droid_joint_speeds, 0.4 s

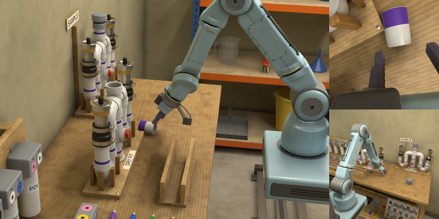R joints -2 34 -7 127 -11 -13 30, 557 -35 66, 50 -5 -86, -24 -97 -9, 58. Torso joints 445. Base. Camera 317 1651 903, 11 -90 -42, -99 -14 3

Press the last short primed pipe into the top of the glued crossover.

[-0.03, 0.27, -0.06, -0.16, -0.07, -0.13, 0.17, 0.19, 0.000, 0.000, 0.000, 0.000]
